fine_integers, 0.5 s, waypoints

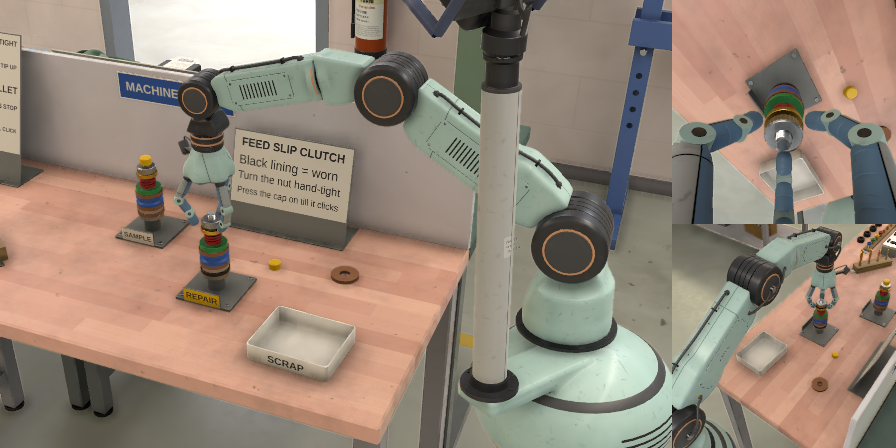R 516 398 167, 0 1 -100, -41 -91 -1, 49, tips 0 -33 146, 28 16 147, -28 16 147. Base. Camera -838 962 1000, 73 -46 -50, -52 -85 1
51558,39824,16655,-30617,6505,61,4906,0,-3257,14644,2791,1644,14668,-2825,1634,14699,0,0,0

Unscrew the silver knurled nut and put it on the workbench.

51548,39752,16770,-30632,6457,58,2083,0,-1979,14392,1503,881,14301,-1441,781,14292,-67,-4,0
